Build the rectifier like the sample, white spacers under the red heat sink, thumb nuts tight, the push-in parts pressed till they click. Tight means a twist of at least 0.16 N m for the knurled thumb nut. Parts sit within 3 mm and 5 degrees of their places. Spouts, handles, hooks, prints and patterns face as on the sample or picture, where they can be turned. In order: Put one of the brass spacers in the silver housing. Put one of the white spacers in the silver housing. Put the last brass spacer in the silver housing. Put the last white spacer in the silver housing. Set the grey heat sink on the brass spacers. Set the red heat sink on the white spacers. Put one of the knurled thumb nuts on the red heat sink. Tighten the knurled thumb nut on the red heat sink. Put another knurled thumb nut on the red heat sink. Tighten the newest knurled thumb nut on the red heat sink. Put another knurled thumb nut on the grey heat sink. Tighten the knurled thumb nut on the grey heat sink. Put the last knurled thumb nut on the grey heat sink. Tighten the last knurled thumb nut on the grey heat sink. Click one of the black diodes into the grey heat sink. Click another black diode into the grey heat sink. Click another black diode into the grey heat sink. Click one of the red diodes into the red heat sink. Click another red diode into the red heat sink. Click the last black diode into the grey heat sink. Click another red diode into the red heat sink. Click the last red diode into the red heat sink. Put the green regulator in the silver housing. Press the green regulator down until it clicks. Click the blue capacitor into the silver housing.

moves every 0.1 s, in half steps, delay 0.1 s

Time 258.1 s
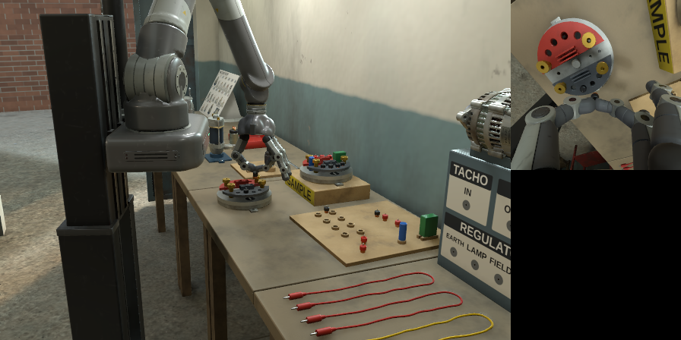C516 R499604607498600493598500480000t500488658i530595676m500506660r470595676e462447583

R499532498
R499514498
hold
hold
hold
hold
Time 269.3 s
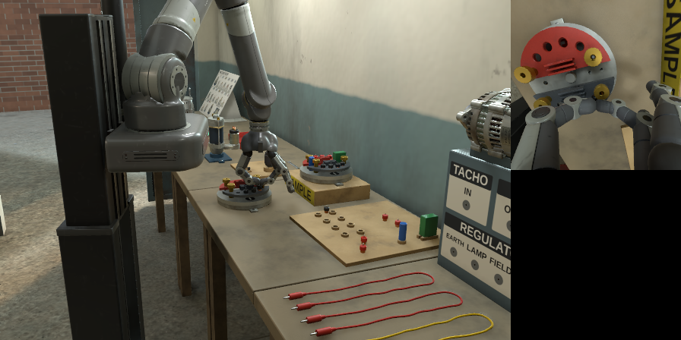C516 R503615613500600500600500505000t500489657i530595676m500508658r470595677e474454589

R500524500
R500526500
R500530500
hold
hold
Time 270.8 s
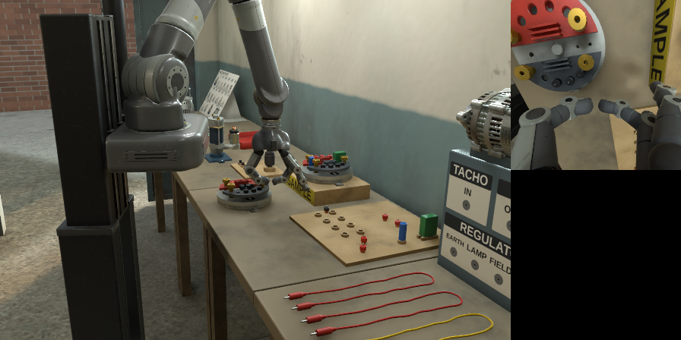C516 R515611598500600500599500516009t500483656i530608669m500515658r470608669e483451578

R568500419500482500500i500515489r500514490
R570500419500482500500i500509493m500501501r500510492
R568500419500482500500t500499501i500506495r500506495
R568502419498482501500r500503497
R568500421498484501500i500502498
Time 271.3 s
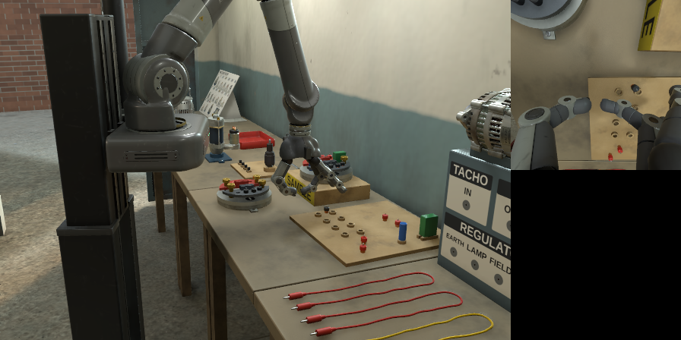C516 R534611576500600500594500534013t500480658i530623658m500517660r470623658e499451562

R568500421499484498500
R570500421499482498500i500501499
R568500419500482500500
R568500419500482500500
R568502419500482500500
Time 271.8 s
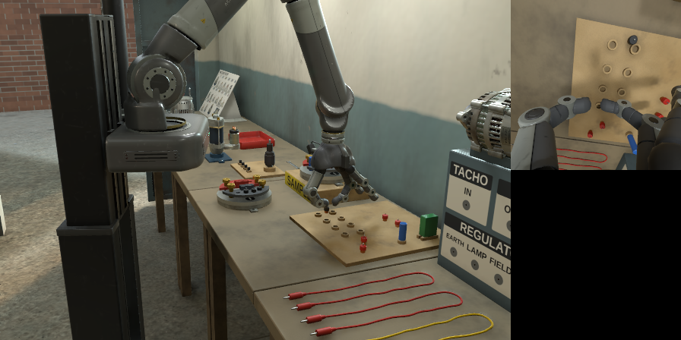C516 R552611556500600500588500548014t500480658i530624657m500517660r470624657e508453548

R568506421499484498500
R566514426499484498500
R549522446500488500500
R530528466500492500500
R512522484
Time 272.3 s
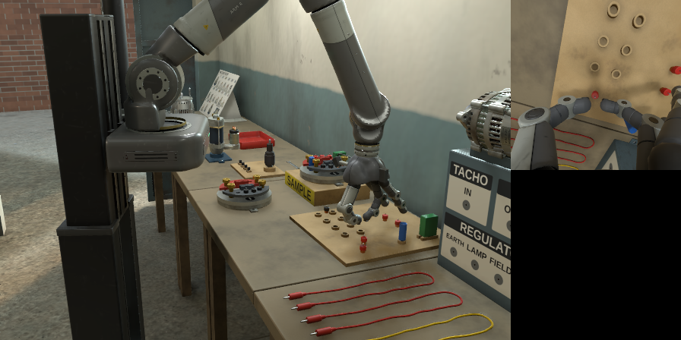C516 R568615537499600500580500560014t500480658i530624657m500517660r470624657e517460533

R503510497
hold
hold
hold
R498512501
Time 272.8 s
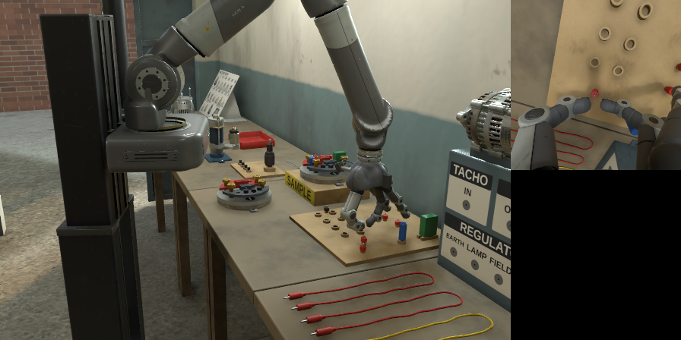C516 R569617536500600500579500561014t500480658i530624657m500517660r470624657e520463532

R498522501t500504500m500496500
R501522502t500505500m500495500
R501518502t500505500m500495500
R500514500t500504500m500495500
R499510498t500504500m500495500
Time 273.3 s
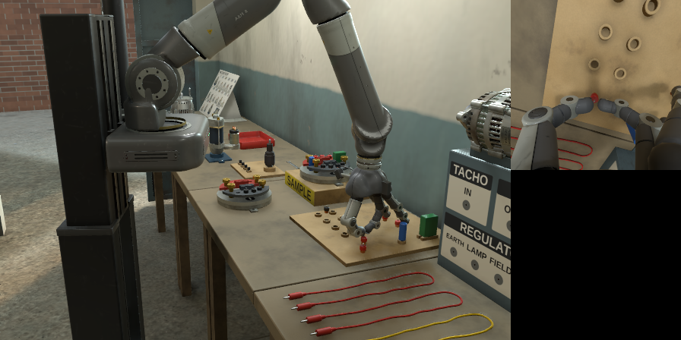C516 R569622536500600500579500561005t500484658i530624657m500513660r470624657e522466533

Rt500504500m500495500
R498502501t500504500m500496500
Rt500504500
R500502500t500501499i500498502m500497498r500498502
Rt500502498i500497503m500495497r500495504
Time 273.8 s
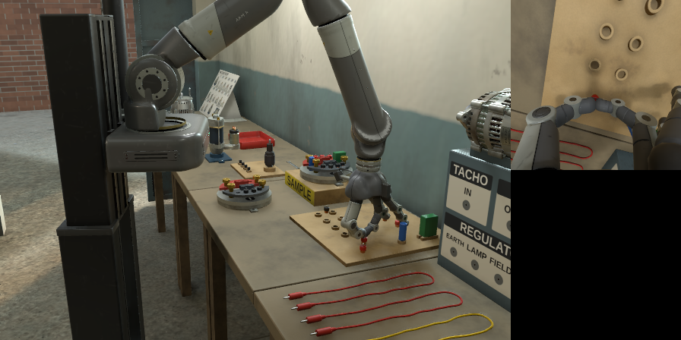C516 R569623536500600500579500561000t500489658i530624657m500508661r470624657e523467532

R500504500i500495504r500494505
Ri500493505r500493506
R500504500i500493505r500494505
Rr500493505
Ri500497503
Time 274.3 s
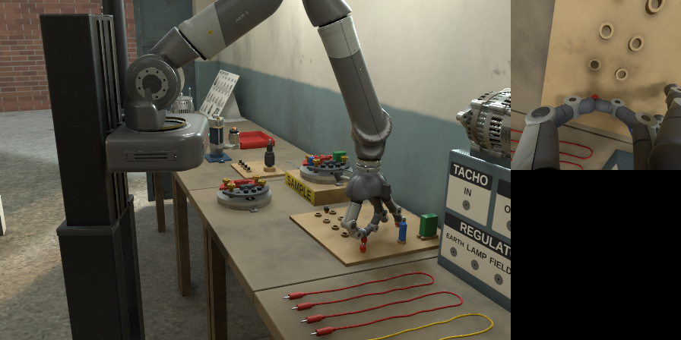C516 R569624536500600500579500561000t500488658i530616663m500507659r470615665e523467532

hold
Ri500496503r500498502
R500500500
R499480502
R493456506
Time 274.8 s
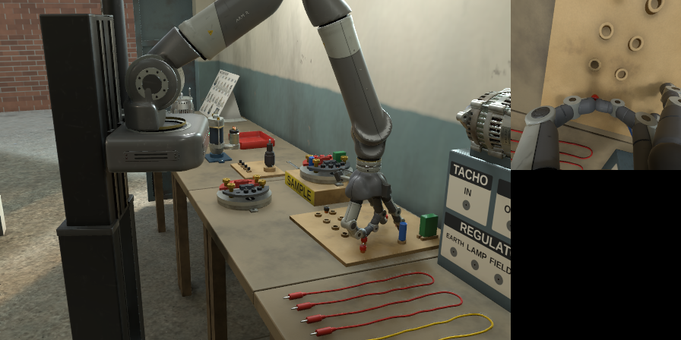C516 R569623536500600500579500561000t500488658i530612667m500507660r470611668e523467532

R480436523t500503498i500498502m500495498
R465432544t500504498i500494504r500498501
R452444562i500492505r500496502
R442458572i500492505m500494497r500495503
R437474577i500492504m500495498r500493504
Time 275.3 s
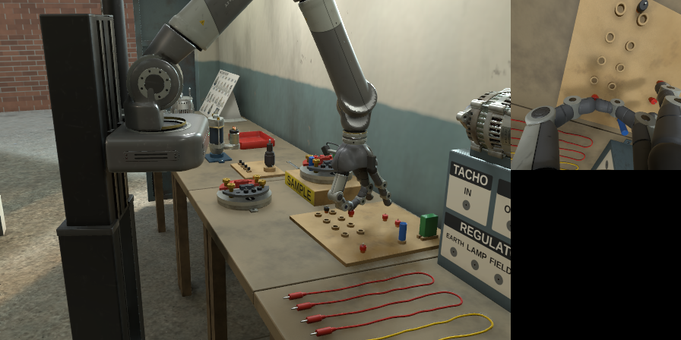C516 R560607547501600500579499561000t500488658i530606671m500507660r470608670e511454537

R436488580i500493504m500494497r500492504
R436496580i500494503m500495498r500493504
R436498580t500503498i500497501m500496498r500495502
R434500580m500495497r500496502
R434500580t500504497i500499500r500497501
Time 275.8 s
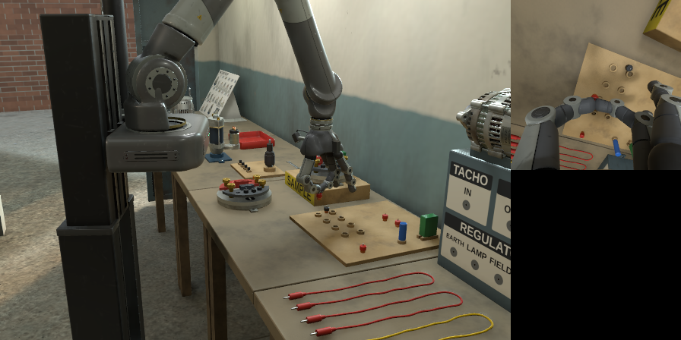C516 R542605569500600500579500561000t500488658i530597675m500507660r470598675e500448551

R434500580t500505497i500499501m500494496r500498501
R434500580m500493496r500498501
R434500580t500506496i500498501m500492495
R436500580
R436500580t500507496m500491495r500499500
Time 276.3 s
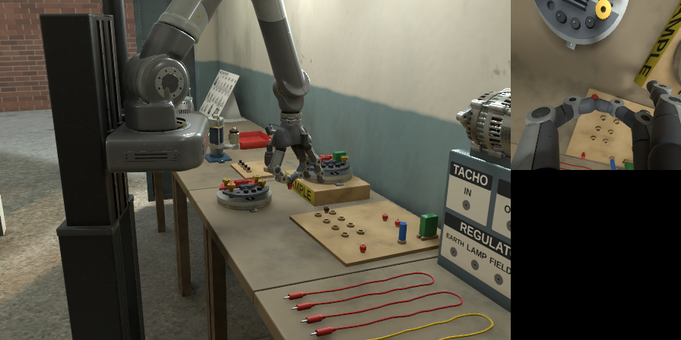C516 R522605594500600500579500561000t500488658i530595676m500507660r470595676e488447567

R434500580e452504550
R434500580e450506550
R434500580e454506543
R437500582e458508540
R434500580e458510540
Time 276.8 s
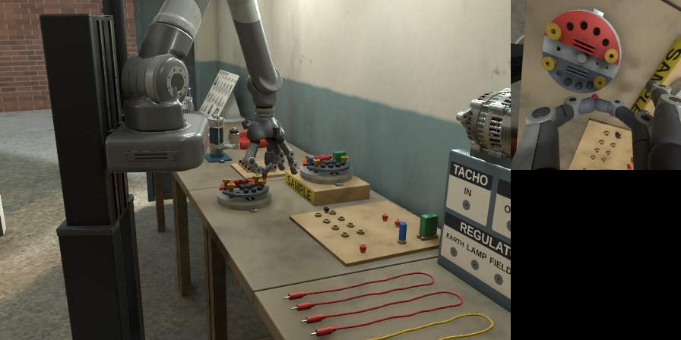C516 R505605615500600500579500561000t500488658i530594676m500507660r470594676e477448578

R434504580e460514539
R439512575e464520540
R456520555e477522536
R472524533t500505497m500494496e490522528
R488518514m500493496e499514517
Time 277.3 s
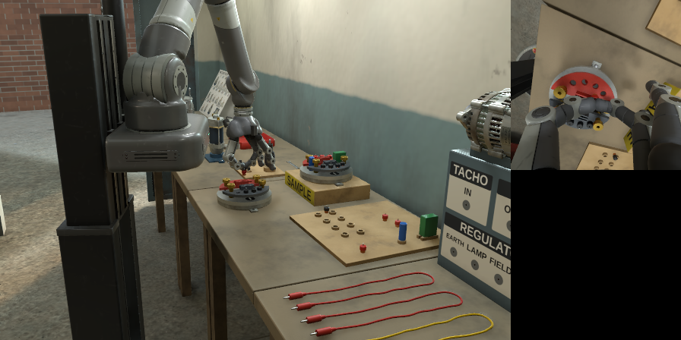C516 R490608634500600500579500561000t500488658i530594676m500507660r470594676e466453589

R499510502t500503498m500496498e504506505
Ri500503498r500503499e504502501
Ri500505498r500505498
R500500500i500506497r500506497
Ri500505498r500505498
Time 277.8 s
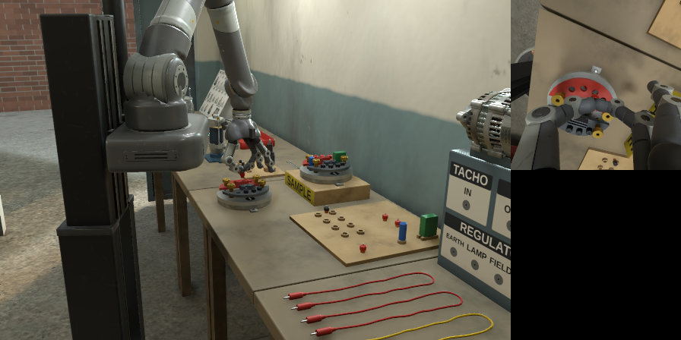C516 R489610635500600500579500561000t500488658i530598675m500507660r470598675e466455592

hold
R500506500
R500512500
R500512500
R500508500
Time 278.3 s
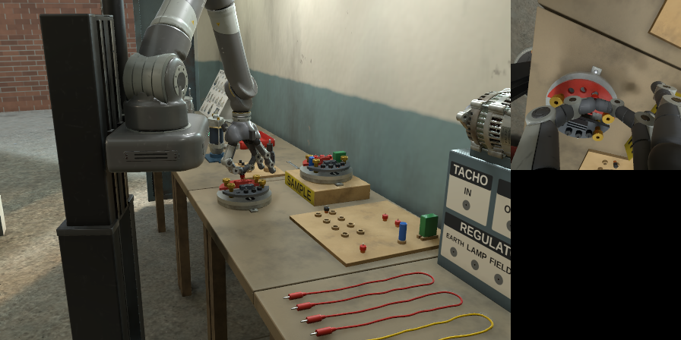C516 R489612635500600500579500561000t500488658i530602673m500507660r470602673e467456593

R500506500
R500508500
R500510500
R499512498
R499514498t500504498i500498501m500495498r500498501
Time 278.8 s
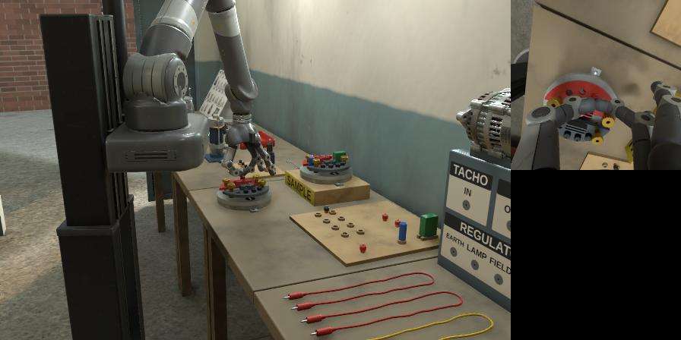C516 R489614635500600500579500561000t500488658i530602673m500507660r470602673e467457594

R499518498i500496502m500493497r500497501
R498520499t500505498i500495502m500492497r500496502
R498520499i500495502m500491496r500496502
R499524498t500506498m500490495r500496502
R499526498
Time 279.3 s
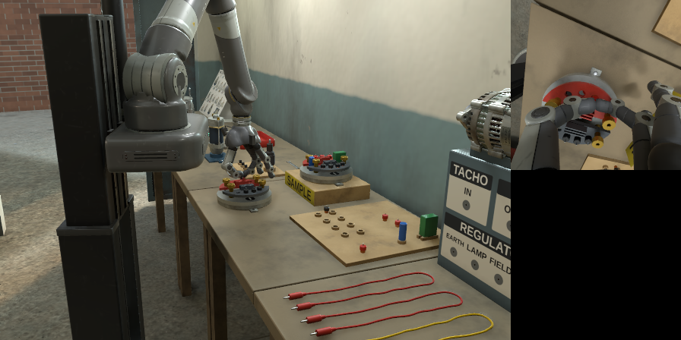C516 R489616635500600500579500561000t500488657i530596675m500507659r470598675e468458595

R501526498i500499501
R501530498
hold
hold
R501518498t500505499m500492498r500499500
R501510498t500502500m500497500
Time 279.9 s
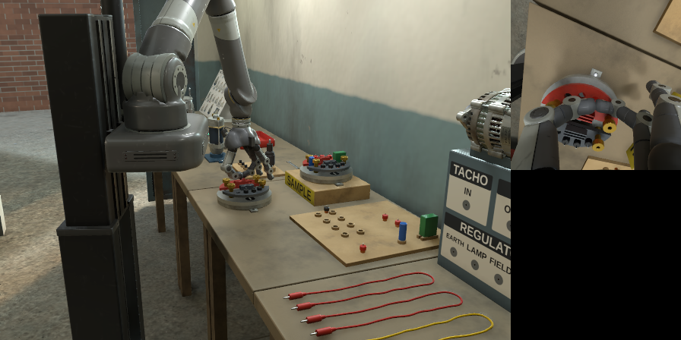C516 R488617635500600501579499561000t500488655i530595676m500508657r470596676e468459596

R501502498t500499500m500501500r500501500
R501494496t500498500m500502500r500501500
R501472498t500496500m500504500
R501448498t500495500m500505500
R510428493499498498500t500496501i500514493m500506501r500513493
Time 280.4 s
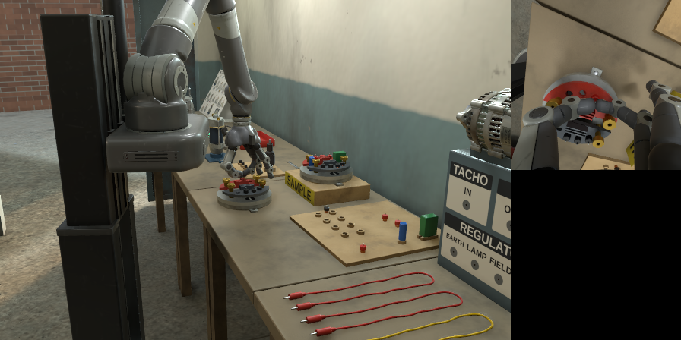C516 R489614635500600500579500561000t500486656i530595676m500509658r470596676e467457594

R526418484499494498500t500496501i500517491m500506501r500517490
R550424471498488501500i500517490m500505502r500517490
R567438459499484502500t500498501i500512491r500515489
R580456453500482500500i500510492r500513490
R585470450500480500500t500499501i500511491r500510492
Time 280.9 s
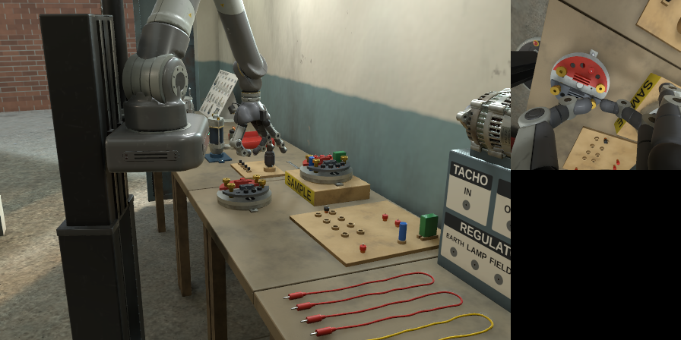C516 R499594629500600500574500568012t500481657i530613666m500517660r470614665e468445579

R586484447498478501500
R590494446498478501500
R590498446498478501500
R588500446500480500500i500501499
R588502446500480500500
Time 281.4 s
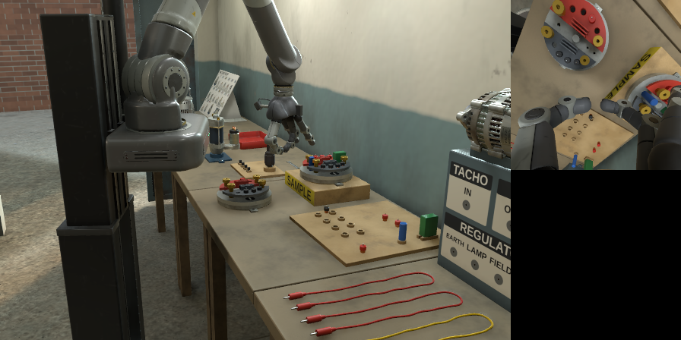C516 R526589613500600500556500583013t500480658i530624658m500517660r470624657e483444567

R590500444499478498500
R590500446499478498500
R588500446500478500500
R590500446500478500500
R590502446499480498500
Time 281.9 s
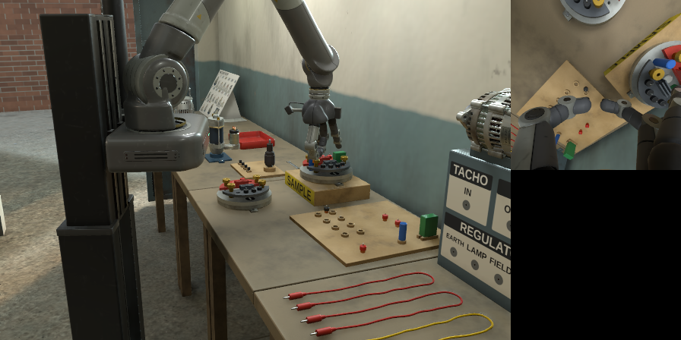C516 R551589597500600500537500593014t500480658i530625657m500517660r470624657e497448559

R588502446499480498500
R588506446500478500500
R588516446500478500500
R585528448499480498500
R579544451501482498500
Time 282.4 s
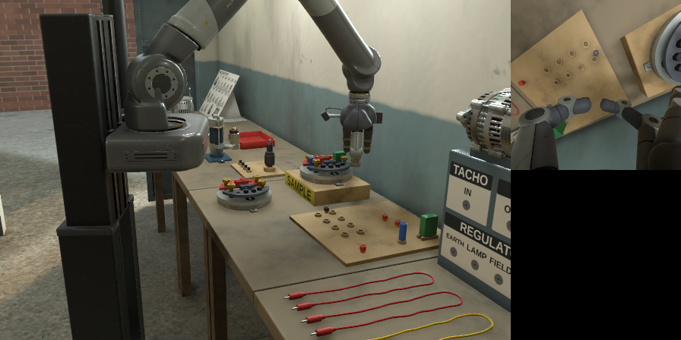C516 R574591584499600500519500598014t500480658i530625657m500517660r470624657e508455553

R571558458502484499500
R555576467499488498500
R537586478499492498500
R518576490e531552507
R503556497501498498500
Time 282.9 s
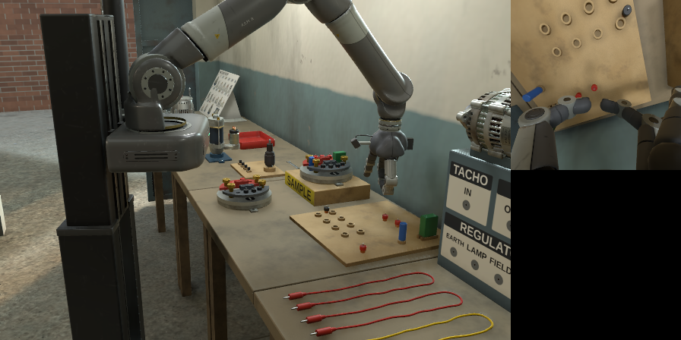C516 R591609573499600500505500600014t500480658i530625657m500517660r470624657e524472548

R496532501
R498512501
hold
hold
hold
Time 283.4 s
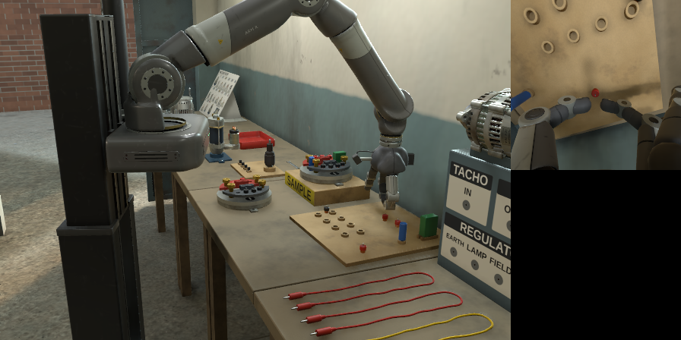C516 R592617573500600501504499600014t500480658i530625657m500517660r470624657e527477549

R498512501
R499522502t500504500m500496500
R501522502t500505500m500495500
R500518500
R498514501t500504500m500495500
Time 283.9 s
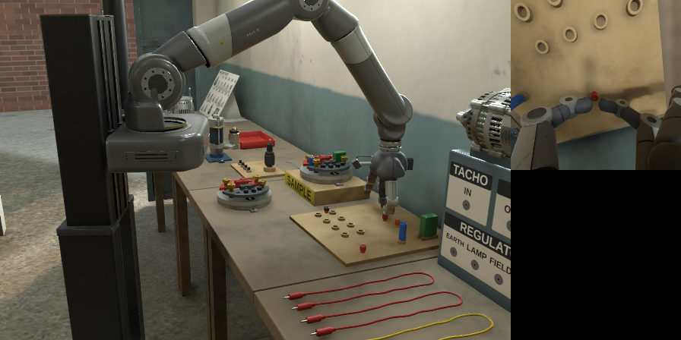C516 R592621573500600500504500600007t500484658i530625657m500514660r470624657e528480550

R500508500t500503500m500495500
R500504500t500504500m500495500
Rt500504500m500496500
Rt500504500
R502502499t500500499m500498499
